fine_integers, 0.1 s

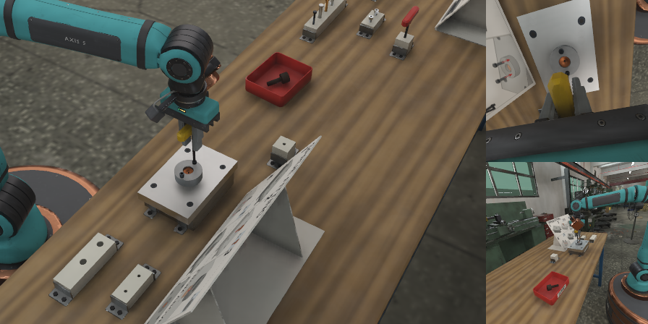R 455 359 150, 0 0 -100, -92 -38 0, 17. Camera 1228 -81 1041, -55 41 -73, 58 82 2
45517,35917,14996,-26108,17453,68,1741

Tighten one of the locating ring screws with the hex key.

45331,35892,14772,-21213,23161,62,103
